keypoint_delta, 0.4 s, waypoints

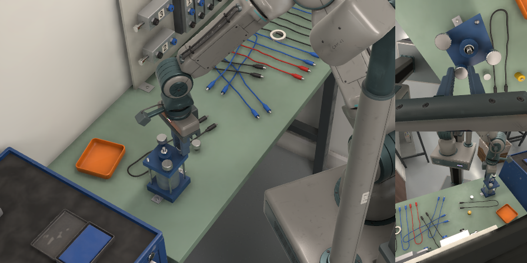R -96 1190 1041, 0 100 0, -55 0 83, 23. Base. Camera 1336, -4 74 67, 100 5 0

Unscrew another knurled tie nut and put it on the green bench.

R501499501496500535504500463 B500500500
